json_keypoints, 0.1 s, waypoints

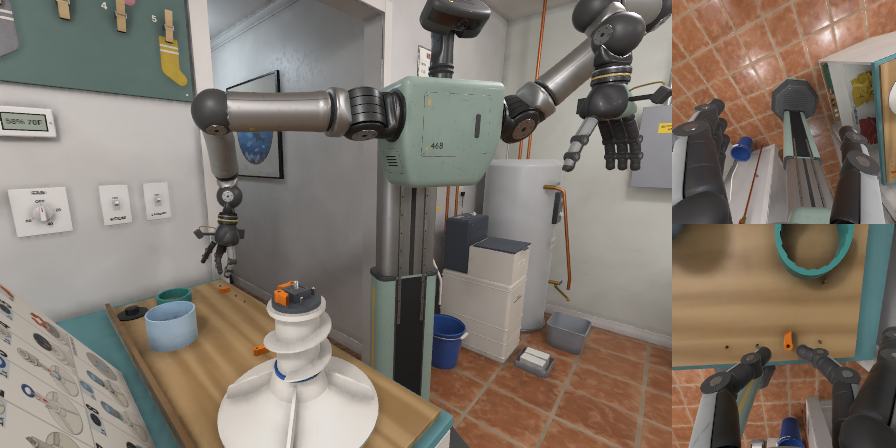R -149 -613 87, 8 -15 -99, -88 -47 0, 28, tips 0 -24 145, 23 103 129, 0 22 147, -23 102 129. L 380 152 413, 0 0 -100, 0 -100 0, 126, tips 0 76 145, 23 -74 147, 0 -74 147, -23 -74 147. Base. Camera 856 -541 425, -94 28 -20, 28 96 -1
{"right": {"points": [-158.5, -595.5, 205.0, -127.2, -601.7, 86.8, -169.9, -624.3, 86.5], "thumb": [0.0, -24.0, 144.9], "index": [23.0, 102.5, 129.0], "middle": [0.0, 22.0, 146.7], "ring": [-23.0, 102.5, 129.2]}, "left": {"points": [380.7, 151.6, 532.6, 380.6, 78.5, 412.6, 380.4, 224.6, 412.6], "thumb": [0.0, 75.7, 144.9], "index": [23.0, -74.0, 146.5], "middle": [0.0, -74.0, 146.5], "ring": [-23.0, -74.1, 146.5]}, "base": [0.0, 0.0, 0.000]}

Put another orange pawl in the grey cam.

{"right": {"points": [-161.9, -596.2, 189.5, -130.8, -603.0, 71.3, -173.7, -625.3, 71.2], "thumb": [0.0, -23.4, 144.8], "index": [23.0, 102.9, 128.7], "middle": [0.0, 22.0, 146.6], "ring": [-23.0, 101.5, 129.8]}, "left": {"points": [381.6, 152.4, 532.2, 381.6, 79.3, 412.2, 381.4, 225.4, 412.2]}, "base": [0.2, 0.1, 0.001]}
